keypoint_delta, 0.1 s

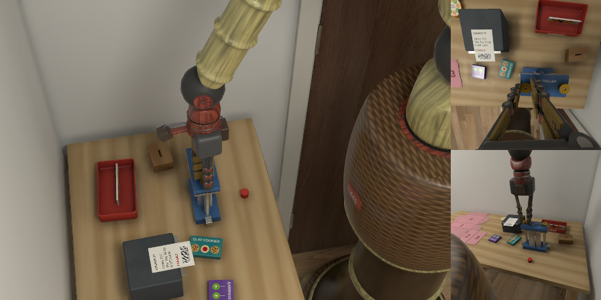R -36 1197 879, 0 100 -1, -26 1 97, 23. Camera 1359, 0 78 62, 100 0 0

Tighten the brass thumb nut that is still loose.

R500500500506501487495501515
